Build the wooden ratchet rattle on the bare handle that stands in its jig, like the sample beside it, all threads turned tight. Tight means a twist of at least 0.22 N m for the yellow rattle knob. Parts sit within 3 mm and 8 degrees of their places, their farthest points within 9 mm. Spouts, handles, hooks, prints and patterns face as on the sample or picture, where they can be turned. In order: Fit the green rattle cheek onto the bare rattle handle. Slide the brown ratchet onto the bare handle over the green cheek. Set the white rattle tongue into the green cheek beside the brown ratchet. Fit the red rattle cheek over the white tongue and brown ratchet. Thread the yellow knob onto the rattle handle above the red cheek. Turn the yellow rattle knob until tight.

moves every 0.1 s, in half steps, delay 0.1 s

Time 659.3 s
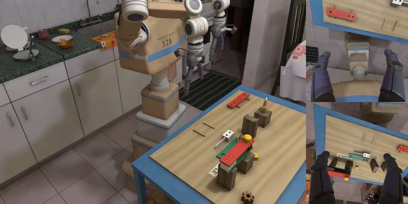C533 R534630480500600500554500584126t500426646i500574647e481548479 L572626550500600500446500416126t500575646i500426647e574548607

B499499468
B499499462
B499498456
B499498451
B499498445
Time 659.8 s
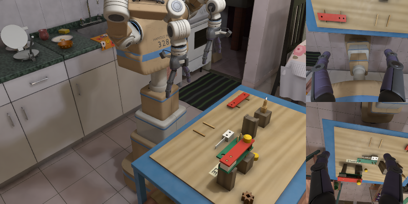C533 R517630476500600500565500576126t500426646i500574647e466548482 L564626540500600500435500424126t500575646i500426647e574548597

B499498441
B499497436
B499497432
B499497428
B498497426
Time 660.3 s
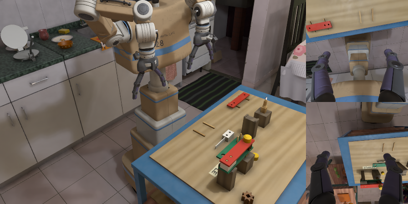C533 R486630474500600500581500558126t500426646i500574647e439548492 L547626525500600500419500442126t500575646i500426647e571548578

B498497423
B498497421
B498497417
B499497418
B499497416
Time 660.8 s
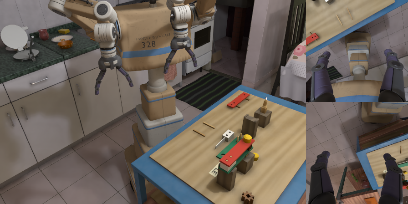C533 R449630483500600500595500531126t500426646i500574647e409548514 L522626513500600500405500469126t500575646i500426647e561548557

B498497414
B498497416
B498497416
B498497419
B498497420
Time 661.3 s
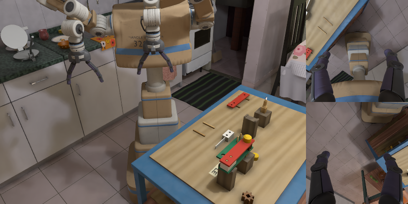C533 R413630504500600500600500499126t500426646i500574647e386548545 L493626509500600500400500501126t500575646i500426647e544548539

B499497423
B499497424
B499497428
B498497431
B498498435
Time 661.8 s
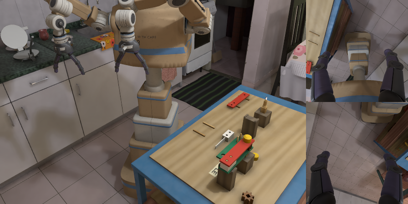C533 R389630531500600500596500471126t500426646i500574647e374548579 L466626513500600500404500529126t500575646i500426647e523548527

B499498439
B499498445
B499498449
B499498454
B499498460
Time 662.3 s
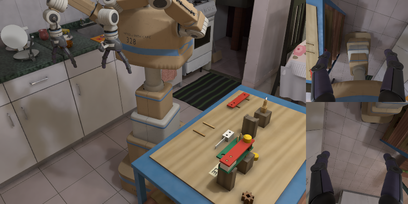C533 R377630553500600500588500453126t500426646i500574647e372548607 L450626521500600500412500547126t500575646i500426647e506548523

B499499467
B500499474
B500499480
B500500486
B500500492
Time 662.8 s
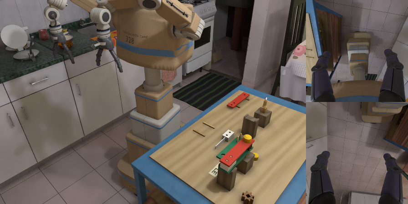C533 R372630568500600500581500442126t500426646i500574647e374548621 L440626527500600500418500558126t500575646i500426647e496548522

hold
hold
hold
L512504484500498500500t500489500i500511500
L521510466500496500500t500488500i500512500
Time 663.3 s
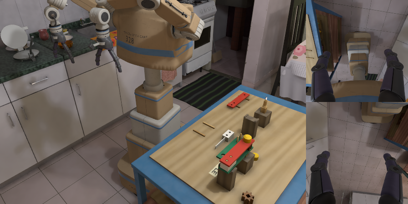C533 R372630569500600500581500441126t500426646i500574647e374548623 L440627527500600500419500559126t500574646i500426647e495548522

L530518445500494502500t500489500i500511500
L541526427501492504500t500492499i500510499
L553532411505490507500t500494500i500511500
L562534401508488515500t500494500i500511500
L567534399508486525500t500494500i500512500
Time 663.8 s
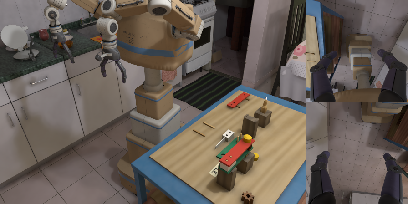C533 R372630569500600500581500441126t500426646i500574647e374548623 L449634508496600503415495552095t500558646i500446647e505551507

L574532402507484533500t500493500i500512496
L582524404505482544500t500493500i500512492
L587514410499482549500t500492500i500513485
L594506415493482544500t500492497i500505493
L599500422485480537500t500492494i500503493e662560513
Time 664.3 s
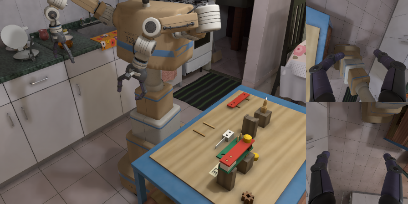C533 R372630569500600500581500441126t500426646i500574647e374548623 L469641481459591503416461538065t500547646i500465636e547565486

L602496428482480527500t500492491i500501496e643552533
L605496433482480517500t500492491
L608496441484482504500t500496494
L611496448485482496500t500498496
L613498456487484494500t500498496
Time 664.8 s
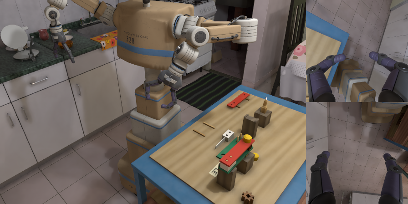C533 R372630569500600500581500441126t500426646i500574647e374548623 L497640461445581482418452531051t500535635i500467631e584581494

L616500462487484492500t500497497i500501500
L618502468489484492500t500497502i500506499
L620506475491484491500t500501502i500500501
L619510486492486489500t500500499i500501500
L621516495496486486500t500500497i500497501
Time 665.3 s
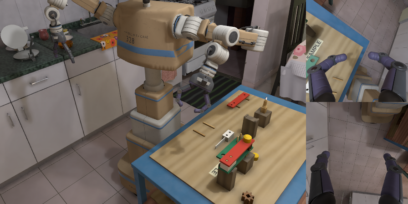C533 R372630569500600500581500441126t500426646i500574647e374548623 L530642451453581466412459524047t500534634i500470631e601596507

L618518504501488482500t500499497e524516539
L615520511508488476500e521482531
Re501500496 L602520519514490476500e516458522
Re501500496 L589518523517492477500e510452515
Re501500496 L587518525519492479500e505450509
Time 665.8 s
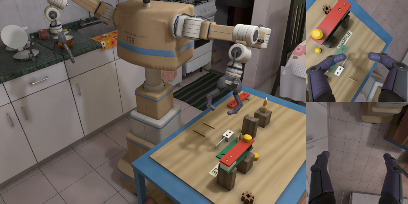C533 R372630569500600500581500441126t500426646i500574647e374548623 L561649453472590467404475513048t500533631i500467632e608598518

L594522534523492478500e499446508
L602524543527492476500e499444508
L607526552529492477500e495442507
L604526557528492482500e493446507
L603524563524492484500e492442513
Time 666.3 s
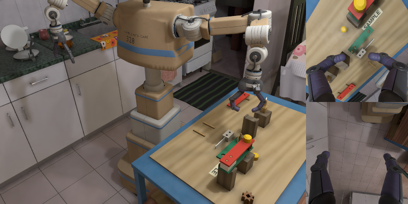C533 R372630569500600500581500441126t500426646i500574647e374548623 L589656464492599488400492503048t500533631i500467632e609583522

L601520563519494489500e490440516
L582514556511494494500e490450516
L553512540506498497500e491466509
L512512512502512498500
L474512486500526498500
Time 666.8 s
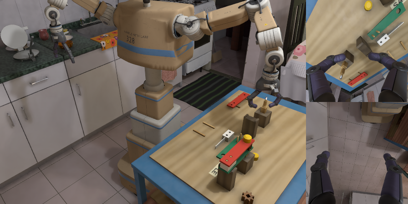C533 R372630569500600500581500441126t500426646i500574647e374548623 L610661477499600500400499499049t500533631i500467632e607569527

L447514470500540500500
L436514463500548500500
L438510465500548500500
L444504468498544500500e471490458
L446502468498542500500e450456451
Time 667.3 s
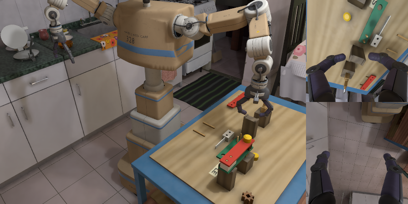C533 R372630569500600500581500441126t500426646i500574647e374548623 L595665467500600501407500538049t500533631i500467632e603573517

L444504468498544500500e431444444
L442508468498544500500e422452441
L452510475500536500500e432468452
L467508485498524502500e452484467
L487502494498512502500
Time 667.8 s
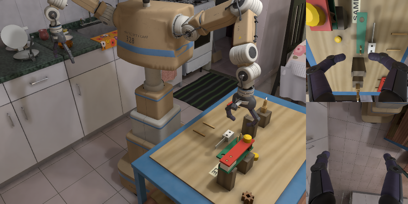C533 R372630569500600500581500441126t500426646i500574647e374548623 L581668459501600501427500569049t500533631i500467632e586561503

L498496500
hold
hold
hold
hold
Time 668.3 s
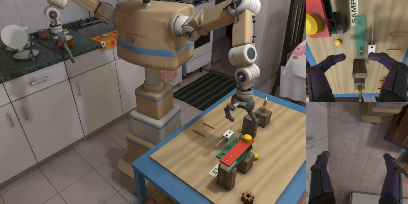C533 R372630569500600500581500441126t500426646i500574647e374548623 L580669458500600500430500571049t500533631i500467632e583560502

L499494504
L499492506
hold
hold
hold
R500504502e493516495 L500502502e495506497
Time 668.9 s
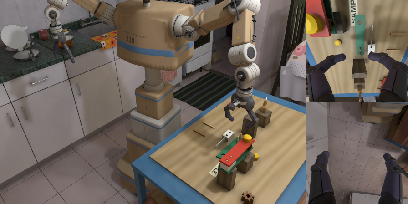C533 R372630569500600500581500441126t500426646i500574647e374548623 L580668459500600500430500571049t500533631i500467632e583560502

R500516502e481544493 L500514502e491516495
R499532504e474568492 L499530504e489528496
R499544504e476576492 L499542504e491540493
R501552504e485566492 L500550502e493546491
R501544504e495548493 L500544502e493542493
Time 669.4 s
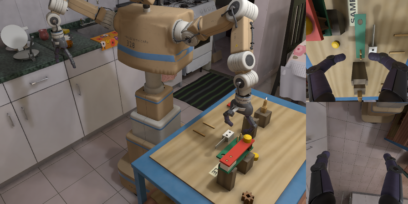C533 R372638569500600500581500441126t500426646i500574647e369561622 L580676459500600500430500571049t500533631i500467632e582565501

R500540502e499542494 L501540504e493540495
R500536502e499540496 L500534502e493536497
R499538504e499540496 L500536502e493538495
R499538504e499540496 L498534502e493538497
R501528504e504536497 L499524504e492530501
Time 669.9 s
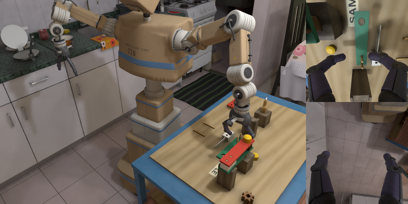C533 R372650569500600500581500441126t500426646i500574647e368573622 L580688459500600500430500571049t500533631i500467632e581576500

Re504520497 L501508504e492514501
hold
hold
hold
hold
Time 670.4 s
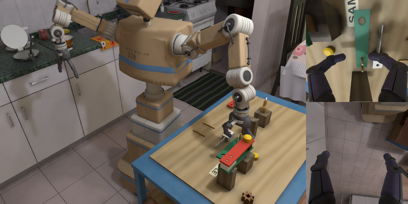C533 R372653569500600500581500441126t500426646i500574647e369578622 L580691459500600500430500571049t500533631i500467632e580580501

L496510501
L496524501500502500500
L498532502
L498534502
L499530504
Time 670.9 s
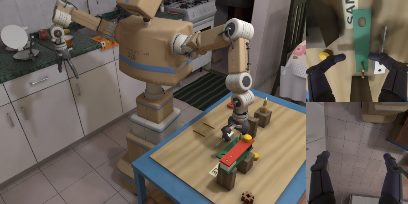C533 R372653569500600500581500441126t500426646i500574647e368578622 L580697458500600500430500572049t500533631i500467632e580583499

L497524505
L493512509
L490502514
L488498514
L486496514
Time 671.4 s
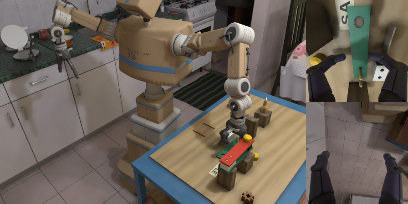C533 R372653569500600500581500441126t500426646i500574647e368578622 L578702460500600500430500572048t500533631i500467632e580587497

L488496514
L490496514
hold
L500496502
L507498495
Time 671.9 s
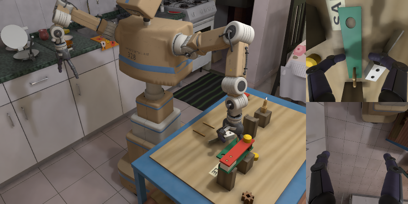C533 R372653569500600500581500441126t500426646i500574647e368578622 L576702463500600500430500572048t500533631i500467632e580586498

L511498492
hold
hold
hold
L500498500
L502502500498500500500
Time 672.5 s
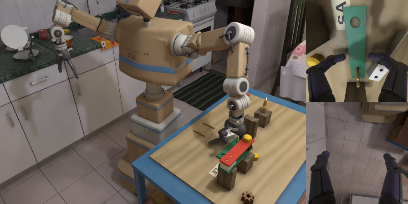C533 R372653569500600500581500441126t500426646i500574647e368578622 L577702461500600500430500572048t500533631i500467632e580587497

L502506500
L500504502t500495499i500506499
L498502502t500489499i500512499
L499500504
Lt500487500i500513500
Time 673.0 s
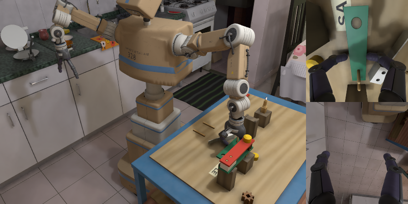C533 R372653569500600500581500441126t500426646i500574647e368578622 L577704460500600500430500572035t500526630i500474631e581588497

Lt500500499i500503498
Lt500498498i500506497
Li500506496
R500498502 Lt500496498i500507497
Lt500495498
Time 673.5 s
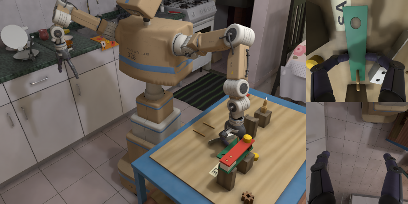C533 R372653569500600500581500441126t500426646i500574647e368578622 L577704461500600500430500572033t500526630i500476630e581588497

hold
Lt500494498i500509497
L500494502
L503474504500496500500t500493497i500511496
L503446506500490500500
L505420509500480498500t500492496i500513495
L510406515500472500500
L513400516500468500500t500490496i500514494
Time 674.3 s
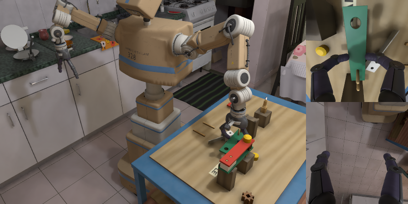C533 R372653569500600500581500441126t500426646i500574647e368578622 L578691462500600499423501564033t500526630i500476631e580581501

L515400516500466500500
L515402516502462500500t500489495i500516493
L517410518502458500500
L519426521500448500500t500488494i500518491e515480544
L524448525500438500500e541506540
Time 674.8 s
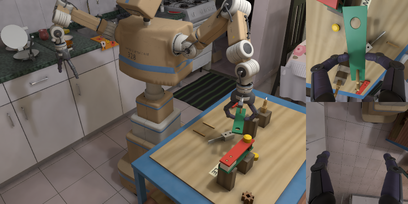C533 R372653569500600500581500441126t500426646i500574647e368578622 L583666466500600499405500532033t500525630i500476631e580566516

L529468528500428500500e550524533
L529486528502424500500e540524524
L529496528502426500500
L529498530502424500500
L527498530500424500500
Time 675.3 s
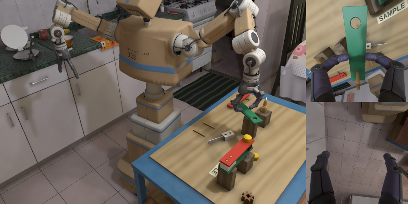C533 R372653569500600500581500441126t500426646i500574647e369578622 L591660473500600499407500464033t500525630i500476631e591569526

L529498530500424500500
L529496530500424500500
L529496530500426500500
L529498530502424500500
L529498530502424500500
